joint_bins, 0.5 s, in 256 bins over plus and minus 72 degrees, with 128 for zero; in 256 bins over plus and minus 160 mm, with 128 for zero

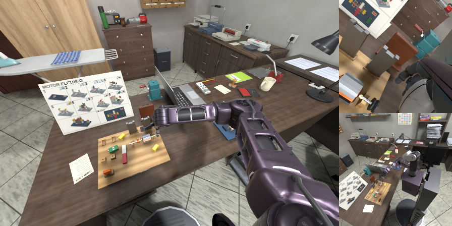R joints 77 33 -95 110 39 -73 81, 512 -35 118, 0 2 -100, 99 10 0, 43, tips 13 1 105, 13 77 105, 5 37 62, -8 34 56, -18 33 50. Torso joints 661. Base. Head -13 46. Camera 130 -20 613, 68 -15 -72, -22 -98 0

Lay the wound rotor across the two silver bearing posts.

127 112 121 116 125 132 131 137 128 128 128 128 128 128 128 128 128 128 128 128 128 128 128 128 128 128 128 128 128
